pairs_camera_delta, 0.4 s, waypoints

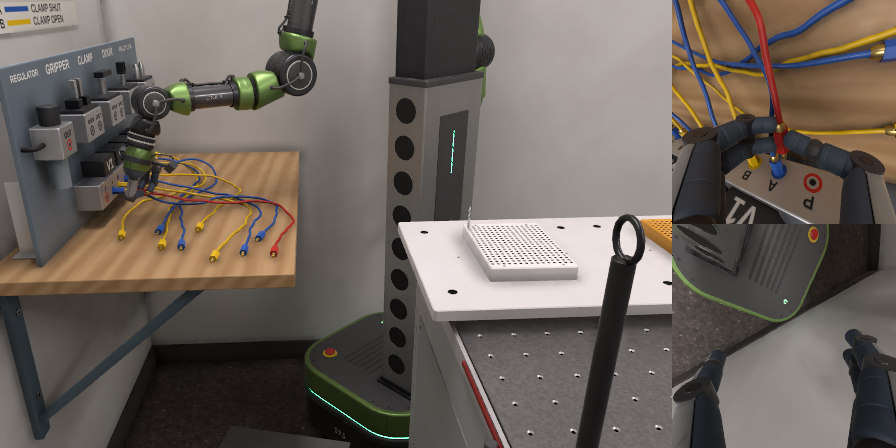R 330 30 1867, -37 80 48, -89 -45 6, 126, tips 0 -75 146, 12 74 147, -12 74 147. L -461 -69 1358, -18 67 73, -23 69 -69, 4, tips 0 8 126, 12 -13 131, -12 -13 131. Base. Camera 1346, -1 -93 -37

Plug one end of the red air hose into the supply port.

R: position x=+0 y=+0 z=+0 rotation rx=-0.1 ry=+0.1 rz=+0.3 thumb thumb_x=+0 thumb_y=+0 thumb_z=+0 index index_x=+0 index_y=+0 index_z=+0 middle middle_x=+0 middle_y=+0 middle_z=+0 | L: position x=-27 y=+12 z=-25 rotation rx=+0.9 ry=-3.7 rz=-2.8 grip=-4 thumb thumb_x=+0 thumb_y=-14 thumb_z=-10 index index_x=+0 index_y=+17 index_z=-10 middle middle_x=+0 middle_y=+17 middle_z=-10 | base forward=+0 left=+0 turn_left=+0.0
